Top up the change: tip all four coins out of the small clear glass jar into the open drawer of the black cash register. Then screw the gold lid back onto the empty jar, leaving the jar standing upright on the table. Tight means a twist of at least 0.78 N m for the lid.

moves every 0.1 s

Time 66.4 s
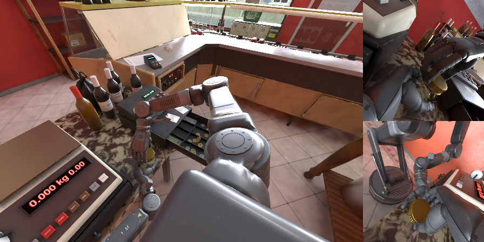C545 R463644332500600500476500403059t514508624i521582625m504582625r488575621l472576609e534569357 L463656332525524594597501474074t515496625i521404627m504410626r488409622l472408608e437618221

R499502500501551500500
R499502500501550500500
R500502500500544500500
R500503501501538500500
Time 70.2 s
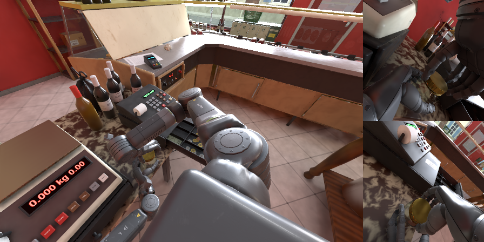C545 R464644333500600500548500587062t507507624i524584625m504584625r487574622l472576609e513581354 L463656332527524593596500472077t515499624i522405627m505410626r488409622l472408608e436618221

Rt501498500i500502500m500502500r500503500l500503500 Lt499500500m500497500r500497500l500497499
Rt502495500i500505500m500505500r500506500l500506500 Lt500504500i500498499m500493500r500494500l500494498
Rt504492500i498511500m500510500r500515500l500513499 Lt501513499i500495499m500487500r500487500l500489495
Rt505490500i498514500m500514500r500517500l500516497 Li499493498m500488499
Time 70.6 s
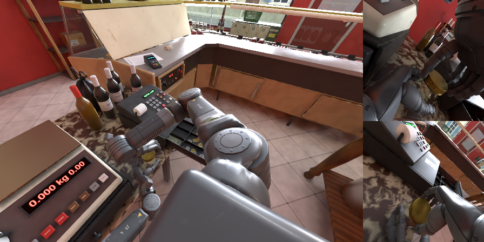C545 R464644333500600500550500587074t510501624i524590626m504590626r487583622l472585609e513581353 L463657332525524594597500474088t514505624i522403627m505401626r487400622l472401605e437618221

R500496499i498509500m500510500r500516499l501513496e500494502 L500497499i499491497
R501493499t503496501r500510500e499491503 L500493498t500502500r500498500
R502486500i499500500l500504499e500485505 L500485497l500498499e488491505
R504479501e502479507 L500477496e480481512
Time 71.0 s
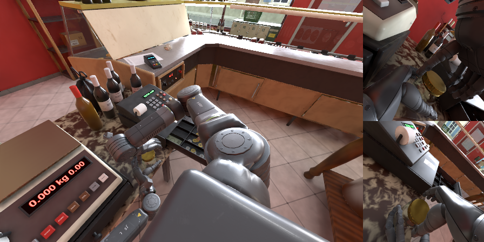C545 R465641333500600500550500586091t514493624i522599626m504599626r487599622l473598605e512577354 L464654332525524594597500475096t515513623i521398625m504393625r487393622l472396603e435617221

R506468503t501501500l499501500e505469508 L500467496e474471517
R508461504e507462509 L501461494e473466519
R511455505l500502499e511457508 L502455493e474460520
R512453505e515457506 L502452492e476457520
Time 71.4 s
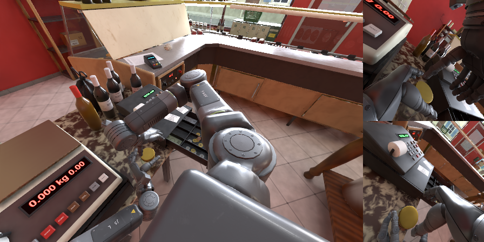C545 R468626335500600500550500586090t515494625i521599626m504600626r487600622l472599605e515562358 L464638329525524594597500475096t515512623i521398625m504393625r487393622l472395602e424603229

R511457505e516461503 L501454493e481460517
R509464504e515468501 L501461493e486467513
R507473503e512477500 L501471495e491476509
R504483501e508486500 L501482497e495485506
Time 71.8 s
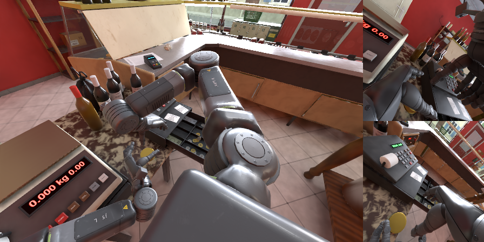C545 R472610337500600500550500586090t515494624i521599626m504600626r487600622l472600605e520548359 L464622327525525594597500474096t515512623i521398625m505393625r487393622l472395602e417589234

R502491500e504493500 L500490499e498492503
hold
hold
hold
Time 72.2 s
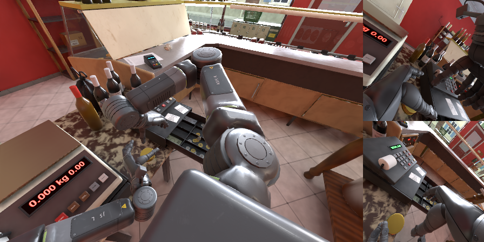C545 R473608338500600500550500586090t515494624i521599626m504600626r487600622l472600605e521546358 L464620327525524594597500474096t515512623i521398625m505393625r487393622l472395602e416586235

hold
hold
hold
hold
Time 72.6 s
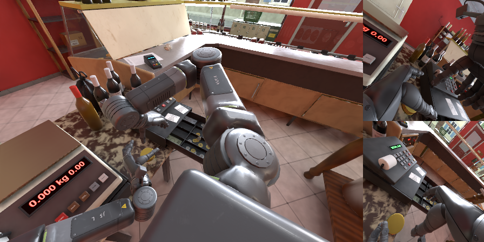C545 R473608338500600500550500586090t515494624i521599626m504600626r487600622l472600605e521546358 L464620327525524594597500474096t515512623i521398625m505393625r487393622l472395602e416587235

hold
hold
hold
hold
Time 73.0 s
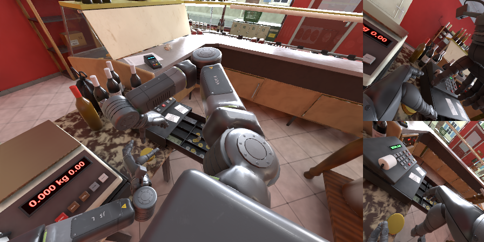C545 R473608338500600500550500586090t515494624i521599626m504600626r487600622l472600605e521546358 L464620327525524594597500474096t515512623i521398625m505393625r487393622l472395602e416587235

done
